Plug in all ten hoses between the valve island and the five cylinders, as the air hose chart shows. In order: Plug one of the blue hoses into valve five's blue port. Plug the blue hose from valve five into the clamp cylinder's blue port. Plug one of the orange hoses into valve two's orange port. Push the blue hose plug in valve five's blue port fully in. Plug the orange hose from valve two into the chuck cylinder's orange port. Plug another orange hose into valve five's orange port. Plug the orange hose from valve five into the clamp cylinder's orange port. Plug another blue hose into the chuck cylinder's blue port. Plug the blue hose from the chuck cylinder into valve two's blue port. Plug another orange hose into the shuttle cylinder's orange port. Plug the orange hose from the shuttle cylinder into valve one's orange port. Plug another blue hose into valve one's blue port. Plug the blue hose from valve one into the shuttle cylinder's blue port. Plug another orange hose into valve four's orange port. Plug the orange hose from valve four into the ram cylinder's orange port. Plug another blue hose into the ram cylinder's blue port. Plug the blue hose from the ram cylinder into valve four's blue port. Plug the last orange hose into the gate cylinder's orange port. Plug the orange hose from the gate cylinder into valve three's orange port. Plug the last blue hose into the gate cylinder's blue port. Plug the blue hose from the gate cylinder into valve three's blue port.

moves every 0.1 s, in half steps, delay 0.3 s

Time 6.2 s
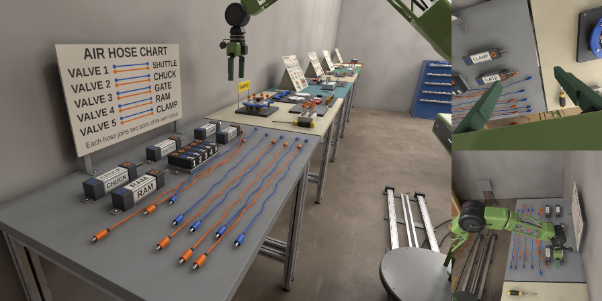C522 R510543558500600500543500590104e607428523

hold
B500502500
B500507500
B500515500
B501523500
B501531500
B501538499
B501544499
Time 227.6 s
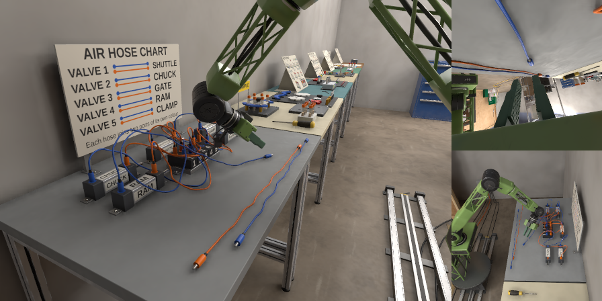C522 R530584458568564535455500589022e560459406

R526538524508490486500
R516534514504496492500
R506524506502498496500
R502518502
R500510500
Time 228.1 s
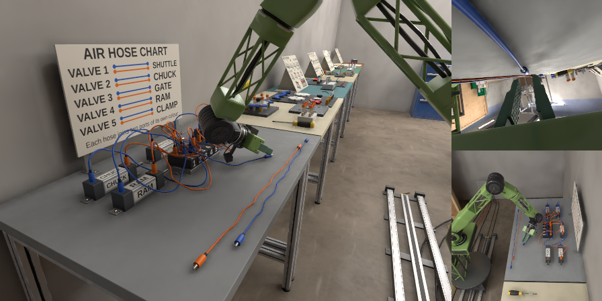C522 R538593466573551546447500585022e554467411

R500506500
hold
R500500498500500500477
hold
R500500500
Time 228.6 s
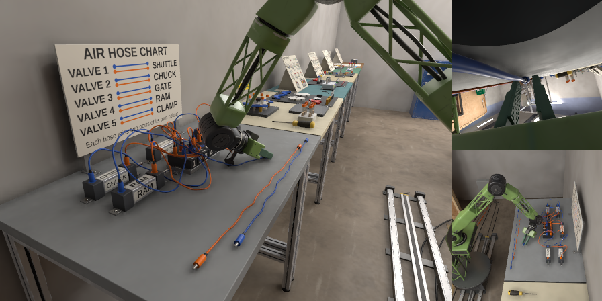C522 R538596466573550547446500584022e552469412

hold
hold
hold
hold
hold
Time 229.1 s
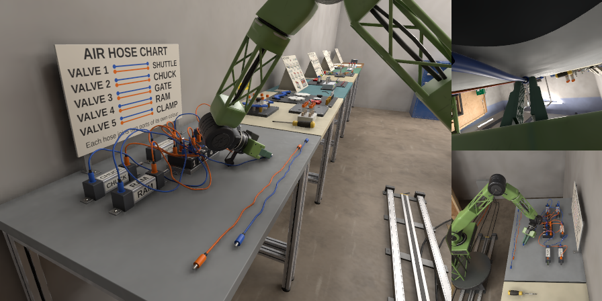C522 R538596466573550547446500584011e552469412

R500482500498502504500
R498462498494504510500
R498442496490510520500
R496434494486514526500
R494426492484516530500
R488426488484514530500
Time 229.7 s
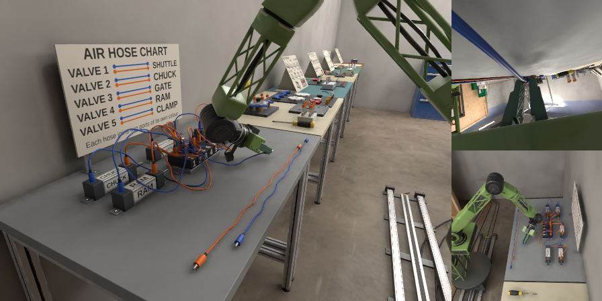C522 R538589466571557542449500586011e559462411

R484428486486514530500
R480428486486516532500
R476430484486516532500
R468432482488516532500
R460438479490516532500
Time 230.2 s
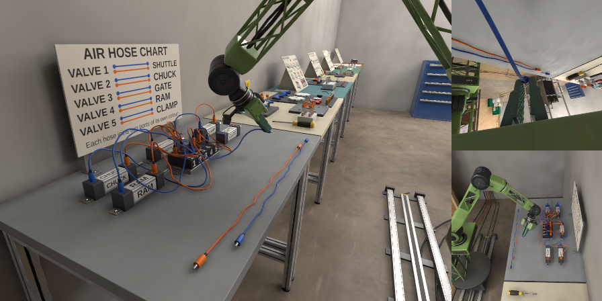C522 R535570462556579524462500592011e579446408

R454442481490514534500
R444450481490514534500
R436456483492516534500
R426472487492516534500
R422488493494514534500
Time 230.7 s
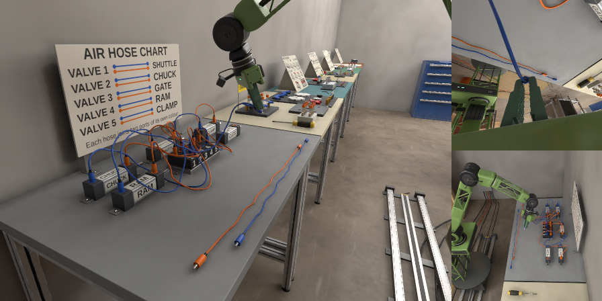C522 R524553457532594509475500597011e592437404

R418504499493514536500
R420518503496516536500
R424530509495516536500
R428542513498516536500
R436550517499514536500
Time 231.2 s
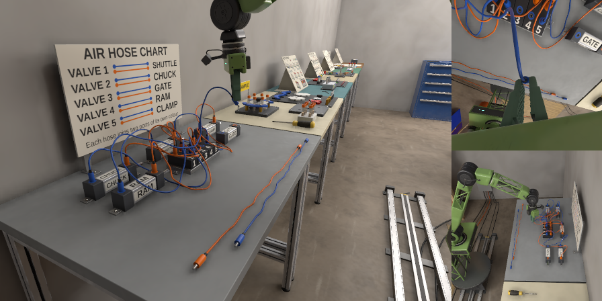C522 R503551456503600501489500599011e593437405

R442556517499514536500
R448560517499514536500
R456566515500516534500
R466562514502514532500
R474556512504512528500
